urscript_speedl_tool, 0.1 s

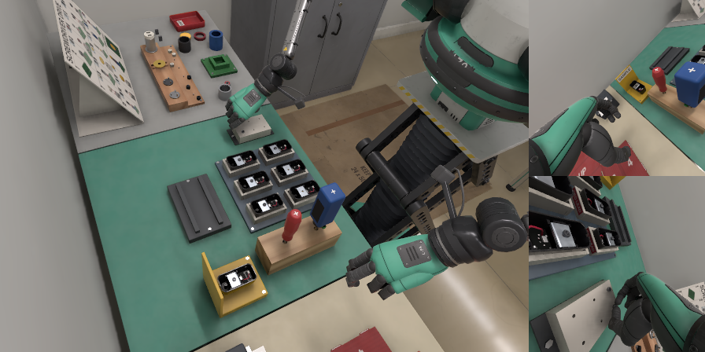R 3 772 759, -33 91 23, -60 -2 -80, 0, tips 17 35 106, 19 54 108, 7 44 68, -10 40 61, -21 40 55. L 258 582 233, 0 100 3, 98 0 20, 54, tips 15 -12 124, 23 -81 125, 6 -81 126, -10 -40 66, -21 -40 59. Base. Camera 1584, 9 80 59, 99 -11 0

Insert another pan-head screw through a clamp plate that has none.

speedl(in_tool([-0.013, -0.005, -0.025, 0.00, 0.00, 0.00]), a=5) # right
rq_move(255) # right
set_thumb([0.000, 0.000, 0.000]) # right
set_index([0.000, 0.000, 0.000]) # right
set_middle([0.000, 0.000, -0.015]) # right
set_ring([0.000, 0.000, -0.015]) # right
set_little([-0.002, 0.004, -0.016]) # right
speedl(in_tool([0.000, 0.000, 0.000, 0.00, 0.00, 0.00]), a=5) # left
rq_move(112) # left
set_thumb([0.000, 0.000, 0.000]) # left
set_index([0.000, 0.000, 0.000]) # left
set_middle([0.000, 0.000, 0.000]) # left
set_ring([0.000, 0.000, 0.000]) # left
set_little([0.000, 0.000, 0.000]) # left
set_base([0.000, 0.000, 0.00])
